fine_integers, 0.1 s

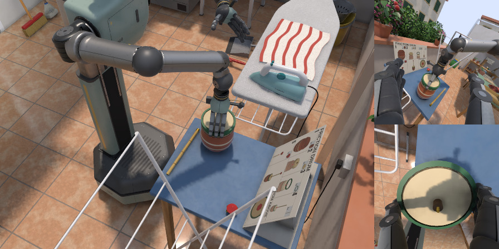R 583 2 170, 0 -2 -100, 41 -91 2, 126, tips 0 -80 142, 23 79 144, 0 82 142, -23 79 144. L 467 259 414, 63 -77 -7, -70 -60 39, 126, tips 0 76 145, 23 -74 147, 0 -74 147, -23 -74 147. Base. Camera 1017 -853 1364, -35 50 -79, 83 56 -1
58326,156,16976,30481,6621,-109,12610,0,-7951,14249,2303,7905,14362,0,8194,14185,-2303,7936,14355,46650,25856,41379,17881,-4455,13746,12610,0,7574,14486,2303,-7410,14652,0,-7410,14652,-2303,-7410,14652,0,0,0

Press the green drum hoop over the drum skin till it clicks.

58333,191,16488,30481,6631,-96,12610,0,-6481,14801,2303,7284,14660,0,7303,14580,-2303,7230,14649,46661,25843,41379,17886,-4464,13747,12610,0,7576,14485,2303,-7410,14652,0,-7410,14652,-2303,-7410,14652,18,0,0
